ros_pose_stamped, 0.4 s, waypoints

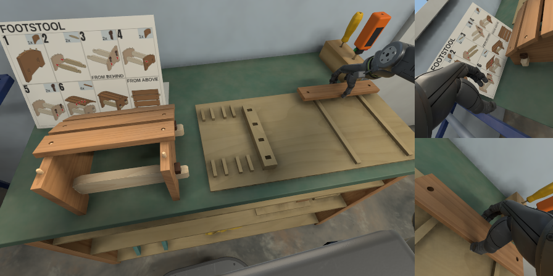R 579 -592 793, 0 0 -100, 100 -6 0, 51, tips 12 6 104, 20 70 105, 6 70 106, -8 34 49, -18 33 44. L 559 416 950, 0 0 -100, -71 71 0, 42, tips 12 -12 104, 20 -67 105, 6 -67 105, -8 -34 55, -18 -33 50. Base. Head -13 53. Camera 137 -29 1270, 57 -13 -81, -22 -97 -1
right_pose: {position: {x: 0.5787, y: -0.5917, z: 0.7931}, orientation: {x: -0.728, y: -0.686, z: 0.001, w: 0.001}}
right_gripper: {position: 0.0512}
right_thumb: {thumb_x: 0.0120, thumb_y: 0.0061, thumb_z: 0.1042}
right_index: {index_x: 0.0201, index_y: 0.0699, index_z: 0.1053}
right_middle: {middle_x: 0.0056, middle_y: 0.0700, middle_z: 0.1055}
right_ring: {ring_x: -0.0079, ring_y: 0.0337, ring_z: 0.0488}
right_little: {little_x: -0.0178, little_y: 0.0332, little_z: 0.0440}
left_pose: {position: {x: 0.5594, y: 0.4161, z: 0.9503}, orientation: {x: 0.382, y: -0.924, z: -0.001, w: 0.001}}
left_gripper: {position: 0.0425}
left_thumb: {thumb_x: 0.0124, thumb_y: -0.0117, thumb_z: 0.1042}
left_index: {index_x: 0.0205, index_y: -0.0667, index_z: 0.1051}
left_middle: {middle_x: 0.0057, middle_y: -0.0668, middle_z: 0.1049}
left_ring: {ring_x: -0.0080, ring_y: -0.0341, ring_z: 0.0553}
left_little: {little_x: -0.0181, little_y: -0.0331, little_z: 0.0497}
base: {forward: 0.0000, left: 0.0000, turn_left: 0.000}
head: {pan: -0.224, tilt: 0.930}

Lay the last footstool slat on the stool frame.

right_pose: {position: {x: 0.5597, y: -0.5302, z: 0.8478}, orientation: {x: -0.728, y: -0.686, z: 0.002, w: 0.004}}
right_gripper: {position: 0.0362}
right_thumb: {thumb_x: 0.0139, thumb_y: 0.0232, thumb_z: 0.1032}
right_index: {index_x: 0.0189, index_y: 0.0624, index_z: 0.1053}
right_middle: {middle_x: 0.0054, middle_y: 0.0612, middle_z: 0.1042}
right_ring: {ring_x: -0.0089, ring_y: 0.0354, ring_z: 0.0468}
right_little: {little_x: -0.0180, little_y: 0.0348, little_z: 0.0425}
left_pose: {position: {x: 0.5593, y: 0.4164, z: 0.9503}, orientation: {x: 0.382, y: -0.924, z: -0.001, w: 0.001}}
left_gripper: {position: 0.0426}
left_thumb: {thumb_x: 0.0125, thumb_y: -0.0115, thumb_z: 0.1045}
left_middle: {middle_x: 0.0057, middle_y: -0.0669, middle_z: 0.1049}
left_ring: {ring_x: -0.0080, ring_y: -0.0343, ring_z: 0.0554}
left_little: {little_x: -0.0174, little_y: -0.0334, little_z: 0.0491}
base: {forward: 0.0001, left: 0.0000, turn_left: 0.000}
head: {pan: -0.222, tilt: 0.929}
